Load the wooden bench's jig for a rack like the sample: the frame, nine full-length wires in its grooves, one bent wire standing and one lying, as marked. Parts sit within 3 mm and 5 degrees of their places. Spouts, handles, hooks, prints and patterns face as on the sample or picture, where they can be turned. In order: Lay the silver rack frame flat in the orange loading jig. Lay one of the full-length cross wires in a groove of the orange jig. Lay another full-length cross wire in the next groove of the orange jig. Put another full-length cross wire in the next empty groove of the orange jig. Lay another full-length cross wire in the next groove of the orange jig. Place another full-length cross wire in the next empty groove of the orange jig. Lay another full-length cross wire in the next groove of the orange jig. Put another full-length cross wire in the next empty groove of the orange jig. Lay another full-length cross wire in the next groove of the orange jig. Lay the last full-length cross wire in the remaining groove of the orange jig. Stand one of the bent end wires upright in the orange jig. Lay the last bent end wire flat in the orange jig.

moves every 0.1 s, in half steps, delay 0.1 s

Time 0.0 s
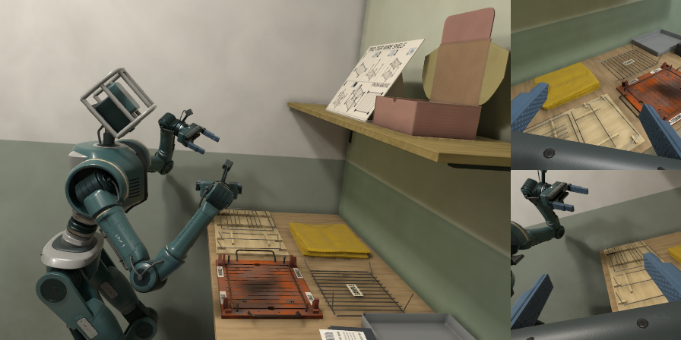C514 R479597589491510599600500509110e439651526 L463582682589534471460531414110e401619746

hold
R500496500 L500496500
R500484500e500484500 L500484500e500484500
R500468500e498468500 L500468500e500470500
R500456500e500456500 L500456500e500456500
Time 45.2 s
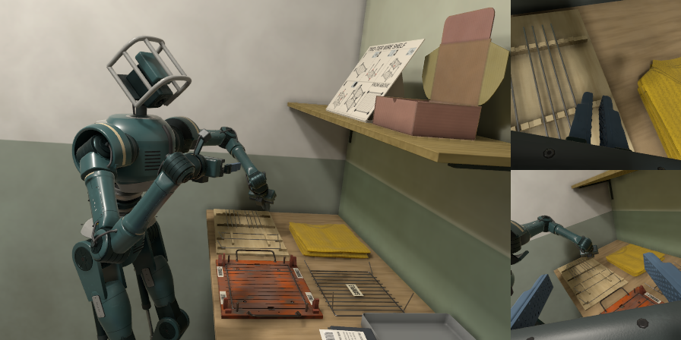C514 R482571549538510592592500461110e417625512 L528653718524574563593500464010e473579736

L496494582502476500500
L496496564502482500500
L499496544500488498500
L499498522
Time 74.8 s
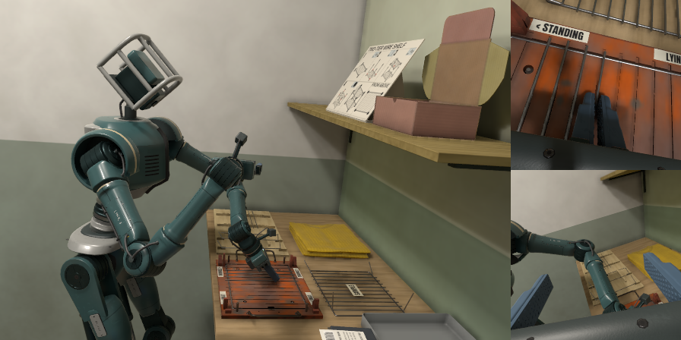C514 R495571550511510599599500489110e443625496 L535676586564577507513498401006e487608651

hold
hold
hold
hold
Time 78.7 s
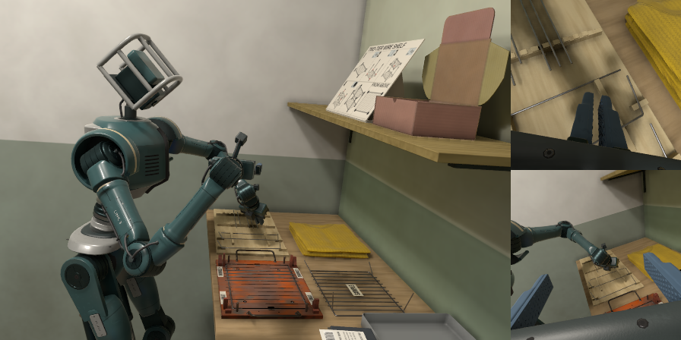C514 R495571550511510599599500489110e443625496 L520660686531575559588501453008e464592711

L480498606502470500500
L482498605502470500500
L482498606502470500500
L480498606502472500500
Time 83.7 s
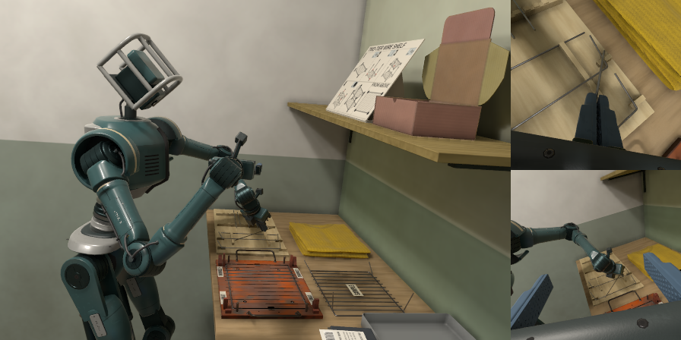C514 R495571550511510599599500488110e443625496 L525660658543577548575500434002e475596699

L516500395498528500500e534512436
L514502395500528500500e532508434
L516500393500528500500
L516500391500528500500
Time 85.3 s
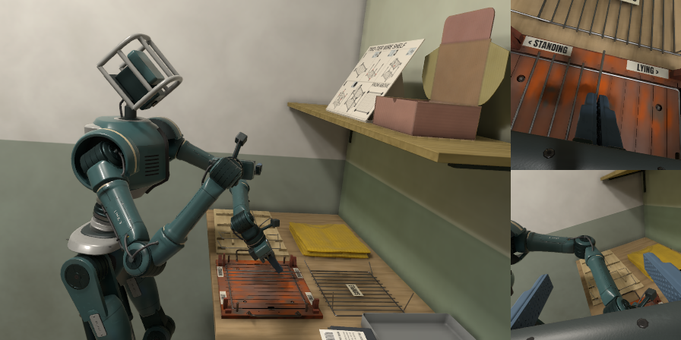C514 R495571550511510599599500489110e443625496 L536665579563577508514499401002e489602646

hold
L500502500500502500500
L500514500
L498528502
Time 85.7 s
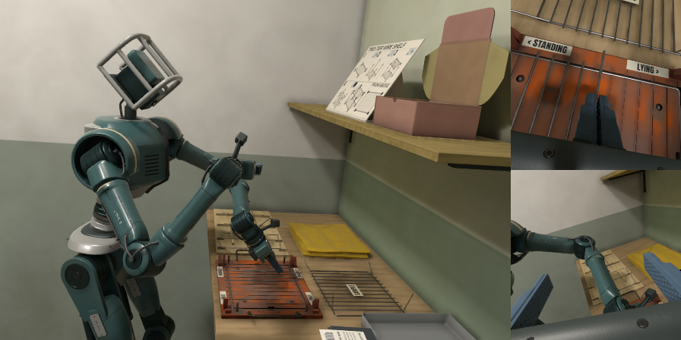C514 R495571550511510599599500488110e443625496 L536666579563577507513499401002e489602646

L498538502
L498540500
L498532500
L500522500
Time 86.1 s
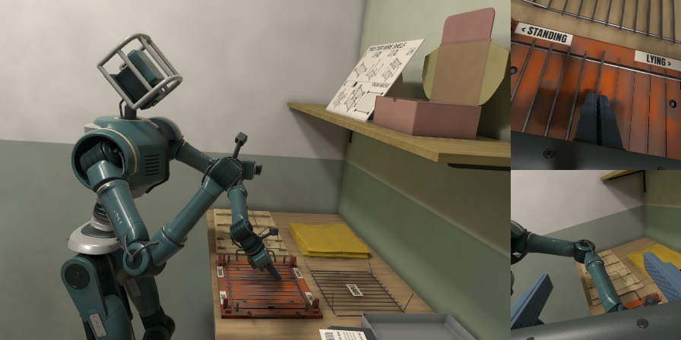C514 R495571550511510599599500489110e443625496 L536674580563577507513499401002e487606645

L500514500
L500506500500500500510
L500502500500500500506
hold
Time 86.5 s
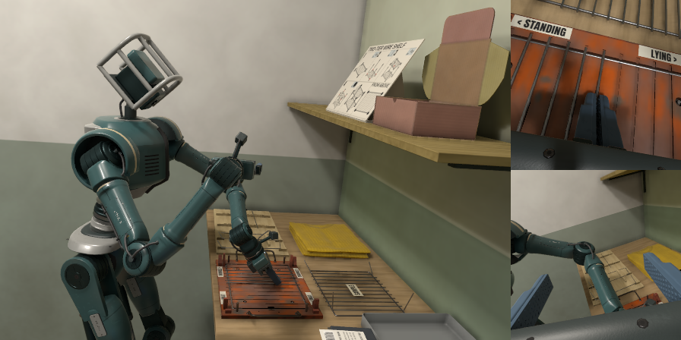C514 R495571550511510599599500489110e443625496 L536676580563577507513499401007e487608644

hold
hold
hold
L500478500500500500505
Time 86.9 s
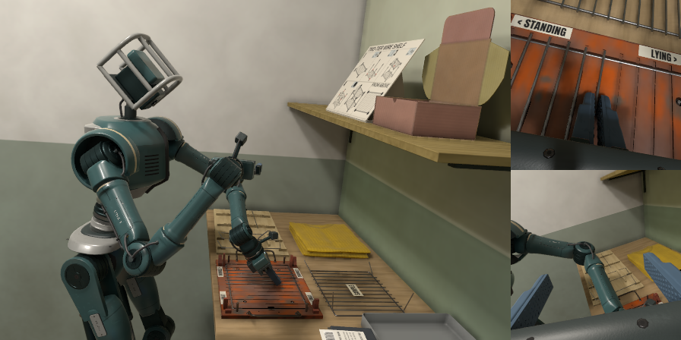C514 R495571550511510599599500489110e443625496 L536676580563577507513499401006e487608644

L499454504
L498436524500494500500
L493436547500488500500
L490456577500480500500
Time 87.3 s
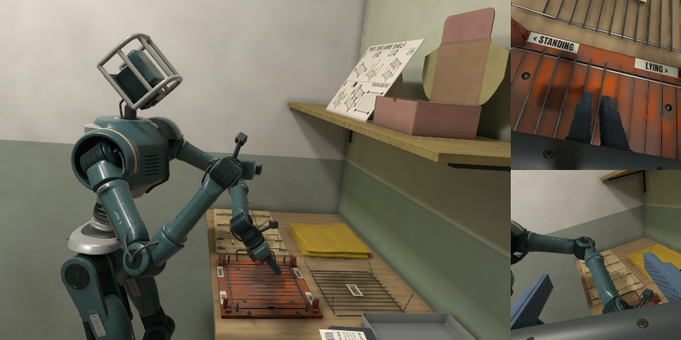C514 R495571550511510599599500489110e443625496 L535666583563577509516499401011e489604648

L485480601502472500500e502488569
L483494613502470500500e497490572
L483498613502470500500
L481500614502470500500
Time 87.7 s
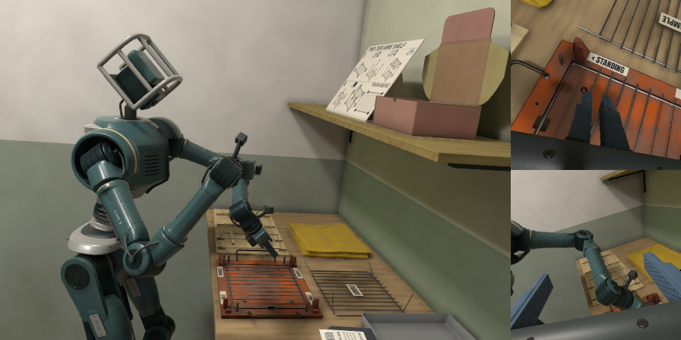C514 R495571550511510599599500489110e443625496 L532661605560577522535499406011e489600663

L481500614502470498500
L481500612502470498500
L481500610502470500500
L481498612502470500500e471488569
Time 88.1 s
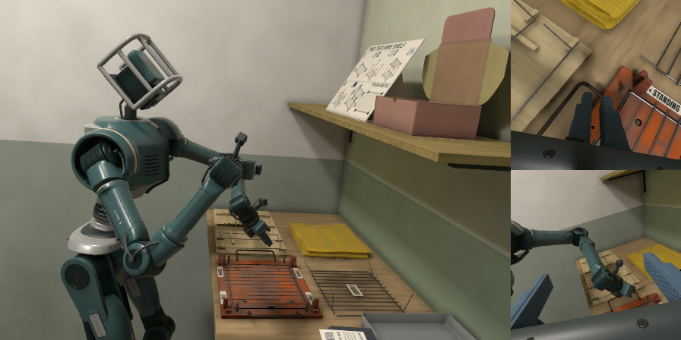C514 R495571550511510599599500489110e443625496 L528661630554576536555500417011e485600680

L481498612502470500500e470482568
L479498612502470500500
L479498612502470500500
L479498610502470498500
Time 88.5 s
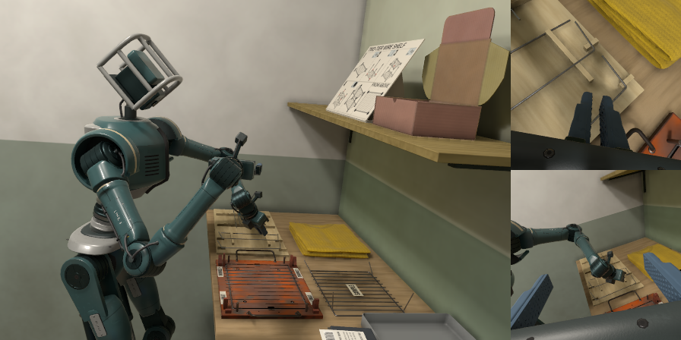C514 R495571550511510599599500489110e443625496 L523661655544576548573501431011e477597695

L479500610502470498500
L479498610500470500500
L479498612500470500500
L479498610502470500500e455476544
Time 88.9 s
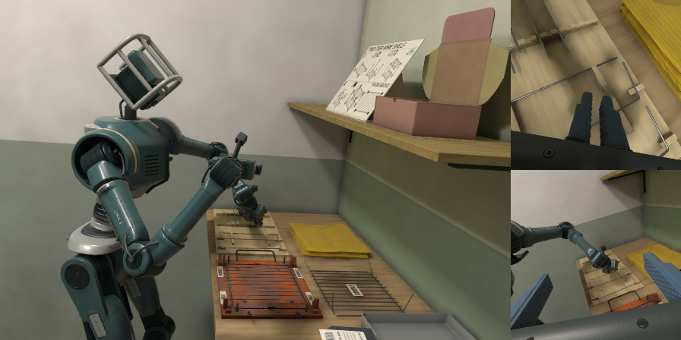C514 R495571550511510599599500489110e443625496 L519660680533575557586500450011e467594708

L479498610502470500500e458474538
L480498608502470498500
L477498610502472498500
L477498610502472500500
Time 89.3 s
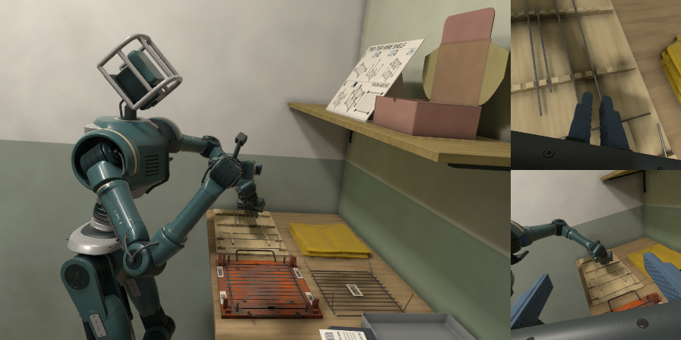C514 R495571550511510599599500489110e443625496 L514660704519574564596500471011e457589717

L478498608502470500500
L480496608502470500500
L480496606502472498500
L479500600502472498500
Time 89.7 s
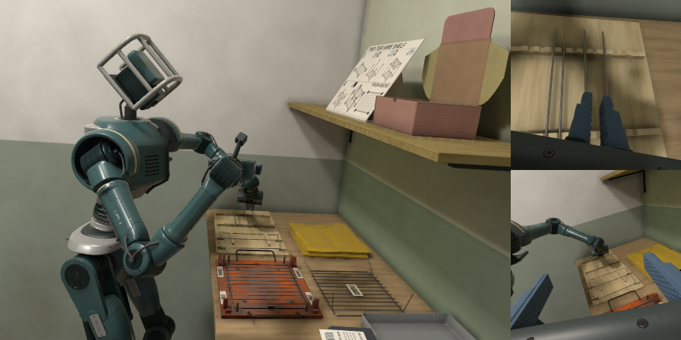C514 R495571550511510599599500488110e443625496 L509659728504574567600501493011e448586722

L480502590500474500500
L486508565500482500500
L492514539502490500500
L497510518502496500500
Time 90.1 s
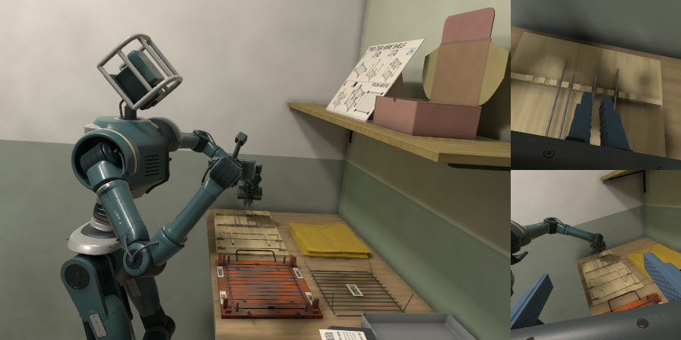C514 R495571550511510599599500488110e443625496 L506661746493573568600500510011e445585724

hold
L500500500
hold
L500502500
L502516500496500499500
L504532503492500499500
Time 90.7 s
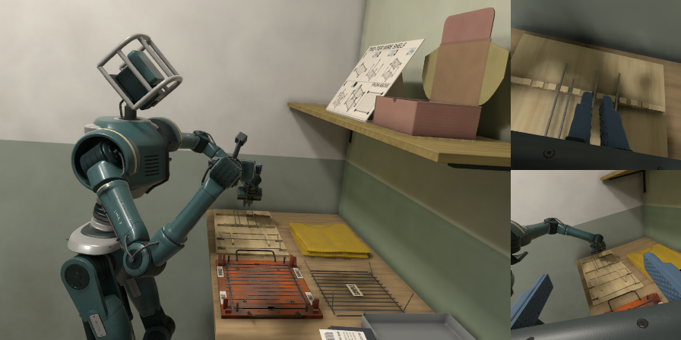C514 R495571550511510599599500488110e443625496 L505662747493573568599500511011e445585724

L504544503492500499500
L502546502494500499500e513510492
L500536500e515506492
L500524498
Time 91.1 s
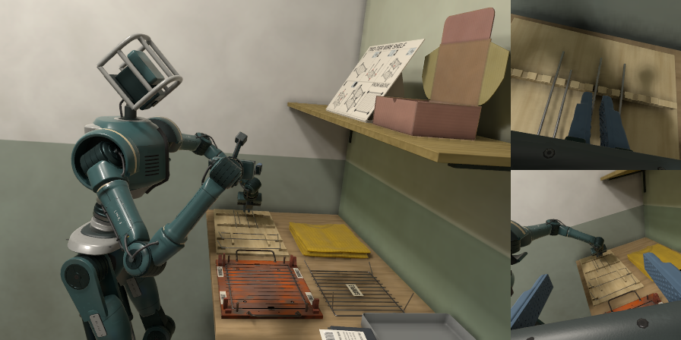C514 R495571550511510599599500488110e443625496 L506670748493576564599500511011e447587722

L500514500
L500508500
hold
L500500500
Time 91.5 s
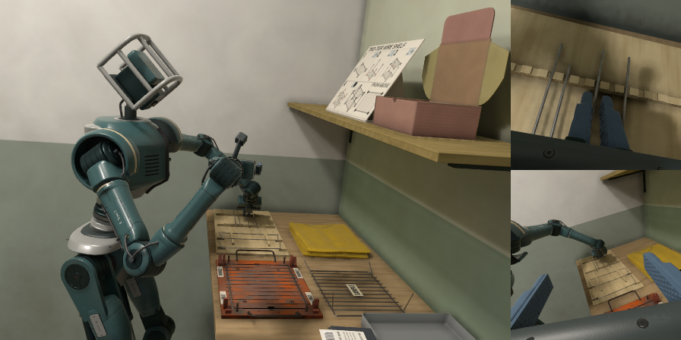C514 R495571550511510599599500489110e443625496 L506674747493577564599500511011e449589721

L500498500500500500489
L500500500
hold
hold
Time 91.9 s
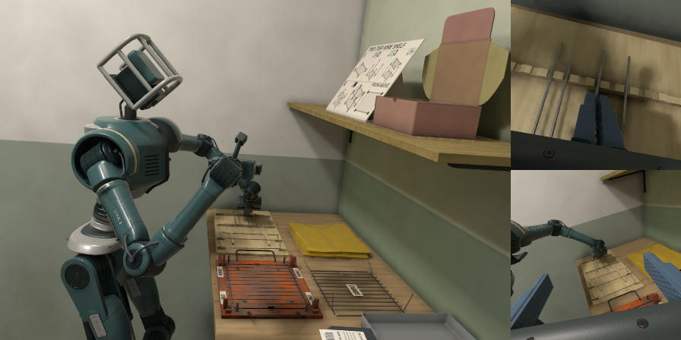C514 R495571550511510599599500489110e443625496 L506674747493577564599500511003e449589721

hold
hold
L500480500
L501456496
L503438480500504500500
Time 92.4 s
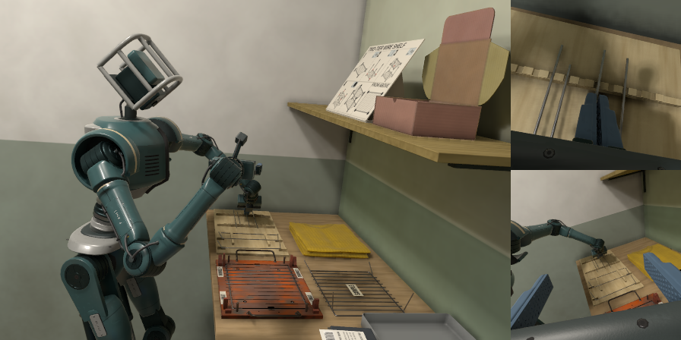C514 R495571550511510599599500489110e443625496 L506671747493577564599500511002e449588722

L508434459500510500500
L514456431500518500500
L520484408500524500500
L522498396500528500500
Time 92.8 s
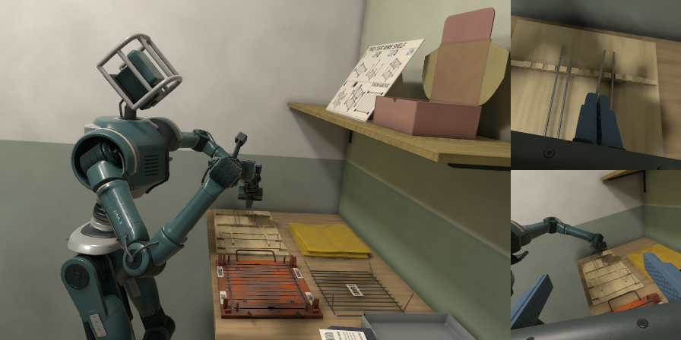C514 R495571550511510599599500489110e443625496 L508660736500577564600500500002e445584724

L520502394500528500500
L520504394500528500500
L522504394498526500500
L522502394498526500500e545512472
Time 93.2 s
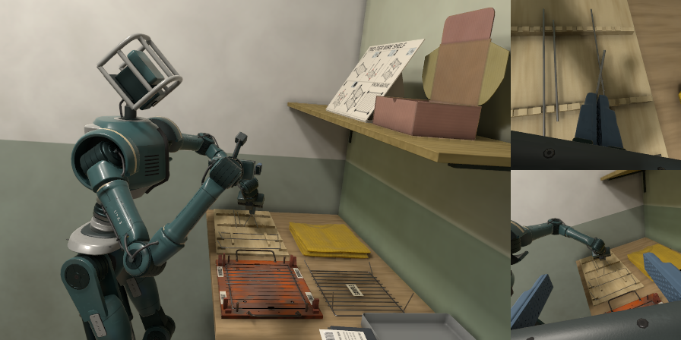C514 R495571550511510599599500489110e443625496 L513660712514577563598500479002e451587721

L520502392500528500500
L520502394500528500500
L520504396500526502500
L520502394500528502500
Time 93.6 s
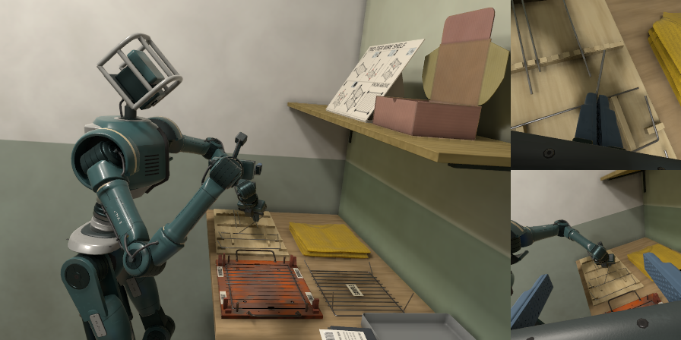C514 R495571550511510599599500488110e443625496 L517661688527577558591500459002e461590714

L520502392498528500500
L520502392498528500500e548514449
L520504392498528500500e549512443
L520502394500526500500
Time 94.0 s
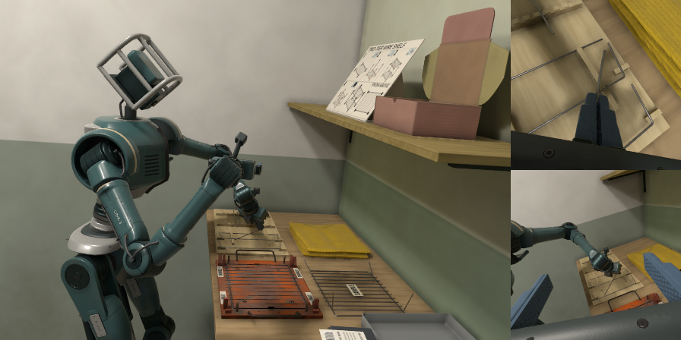C514 R495571550511510599599500489110e443625496 L522661664538577551580500440002e471595704

L518502392500528500500
L518502392498528500500
L520502392498528500500
L518502392500528500500e533506428
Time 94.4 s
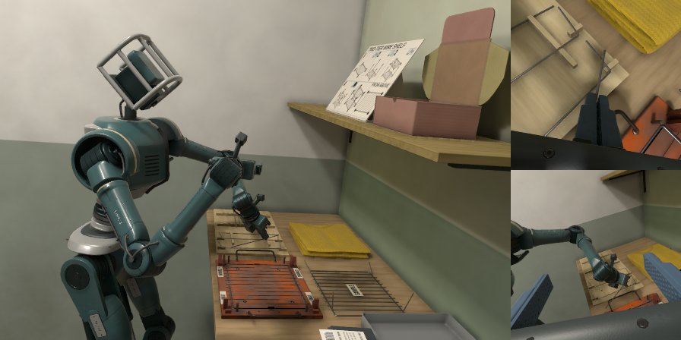C514 R495571550511510599599500489110e443625496 L526662640548578541566499425002e481599690

L518502392500528500500e529502426
L518502392498528500500
L519502390498528500500
L519502390498528500500
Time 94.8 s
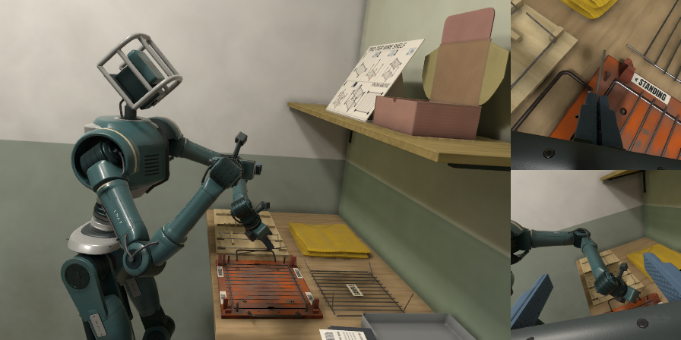C514 R495571550511510599599500488110e443625496 L530662616555578530549499413002e487600673

L518500392500528500500
L516500391500528500500
L516502393498528500500
L515504397498526500500
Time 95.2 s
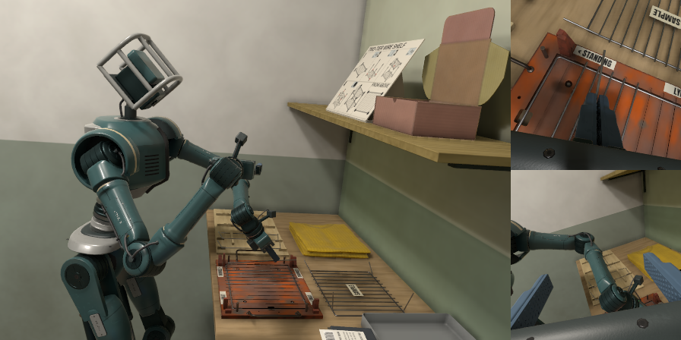C514 R495571550511510599599500488110e443625496 L534662592560578518529499404002e490601656

L514504409500522500500
L510510435500516500500
L506516460498512500500
L503512482
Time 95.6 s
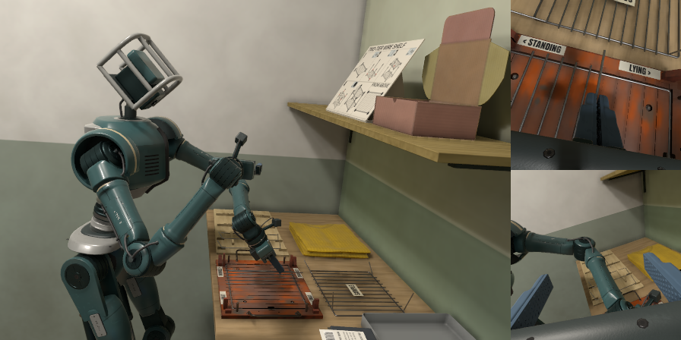C514 R495571550511510599599500489110e443625496 L537664575562578509515499401002e489602642

L501504496
hold
hold
L498514500e499502494
L498530500e495508491
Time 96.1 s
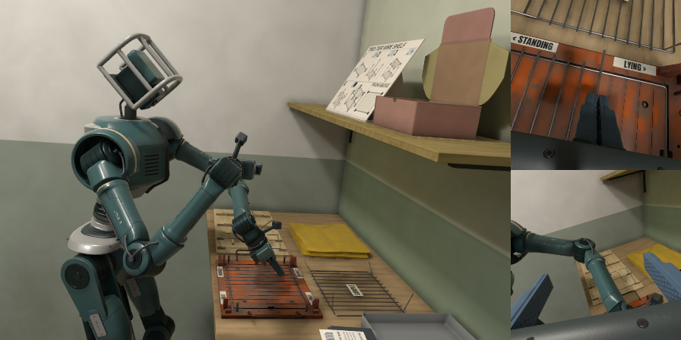C514 R495571550511510599599500489110e443625496 L537665573563578507513498401002e488603640

L496538499
L498540502
L500534500
L500524500e498504490
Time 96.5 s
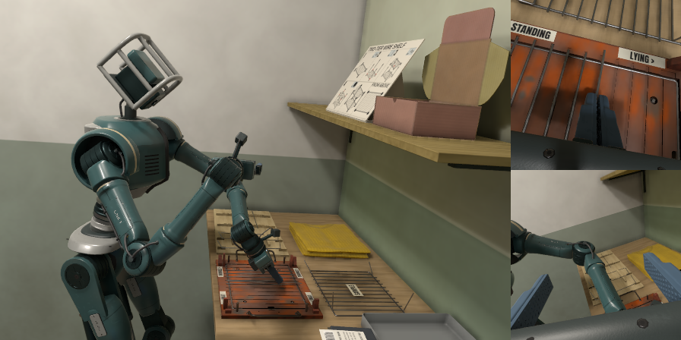C514 R495571550511510599599500488110e443625496 L537673573563578507514498401002e487606638

L498512500e503490490
L500504500502500500510e503490492
L502502500502500500506e501496496
L500500500500500500500e502496500
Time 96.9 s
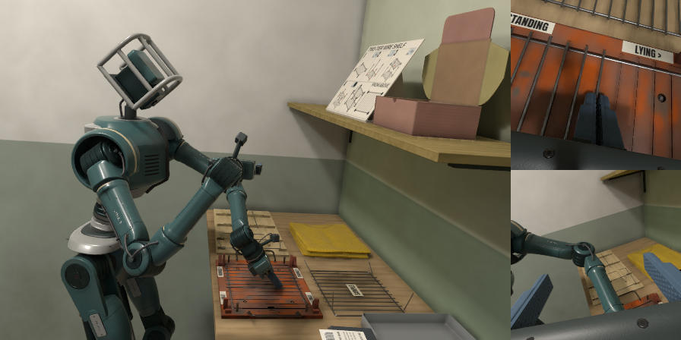C514 R495571550511510599599500489110e443625496 L537676573563578508514499401008e486605637

L500500500
hold
hold
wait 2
L500480500500500500505
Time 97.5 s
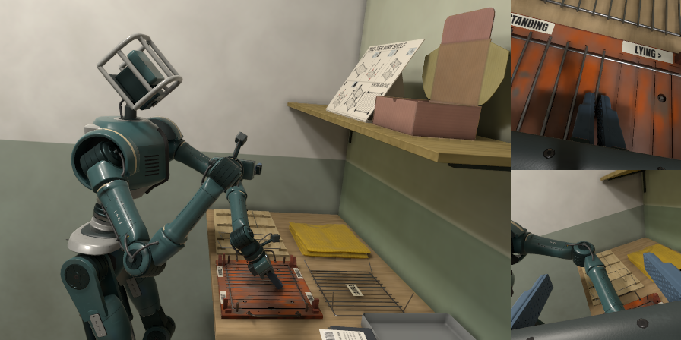C514 R495571550511510599599500489110e443625496 L537676573563578508514499401006e487605636

L499456504
L499438520500496500500
L496436542500488500500
L493454574500480498500
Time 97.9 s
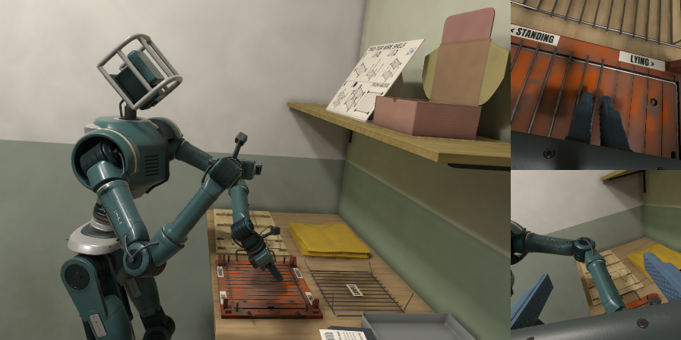C514 R495571550511510599599500489110e443625496 L536668575563578508515499401011e489600640

L491480598502476498500
L490494610502474500500
L490498610502472500500
L487500611502470500500e495492572
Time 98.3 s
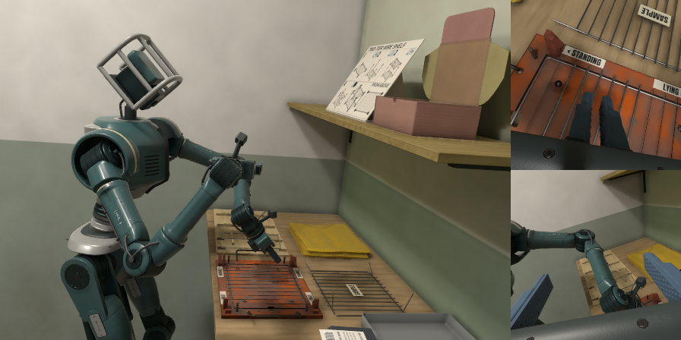C514 R495571550511510599599500489110e443625496 L534661594561577519531499405011e491597655

L487500611502472500500
L488500609502472498500
L487500611502472498500
L487498611502472500500
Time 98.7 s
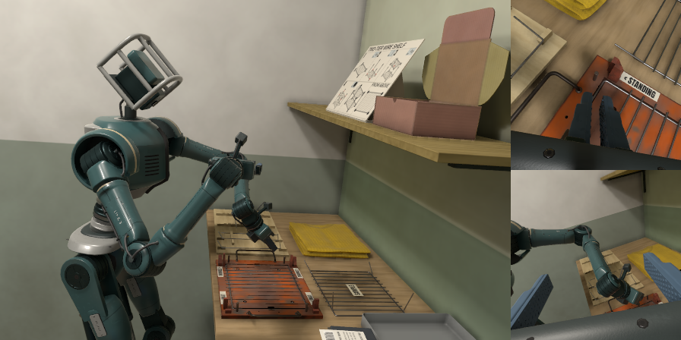C514 R495571550511510599599500489110e443625496 L532661619556576533550500414011e489596671

L487498611500472500500
L486498609500472500500e474486565
L486498607502472498500
L488498607502472498500
